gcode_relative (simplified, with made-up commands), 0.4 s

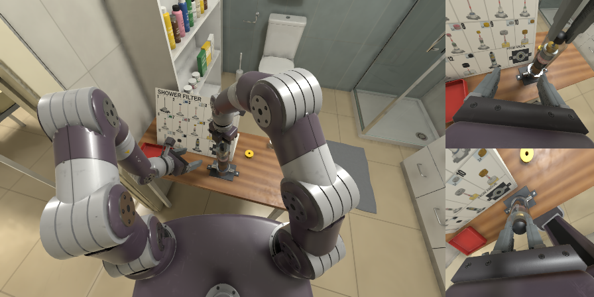R 427 -2 219, 0 0 -100, -61 -79 0, 29. L 394 127 186, 60 -51 -61, -65 -76 0, 78. Base. Head 0 56. Camera 14 0 816, 56 0 -83, 0 -100 0

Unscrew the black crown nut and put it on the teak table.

T1 G91 G1 X-0.7 Y0.5 Z0.0 A0.0 B0.0 C43.3 S1.0
T2 G91 G1 X0.1 Y0.3 Z-0.1
